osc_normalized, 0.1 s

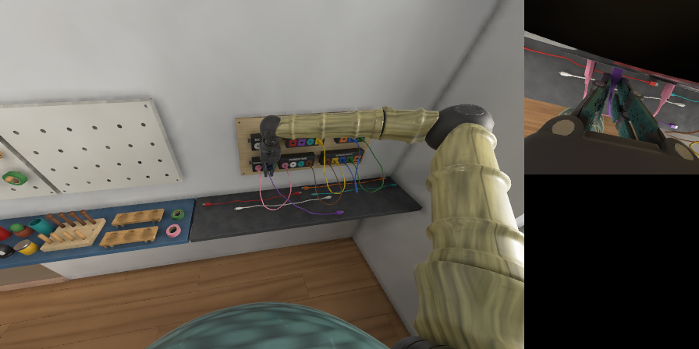R 743 -119 933, 19 0 -98, 2 -100 0, 14. Base. Camera 134 -12 1433, 76 -10 -65, -13 -99 0

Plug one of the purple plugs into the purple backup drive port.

[0.004, 0.000, -0.003, 0.000, 0.000, 0.000, 1.00, -0.002, 0.000, -0.001]
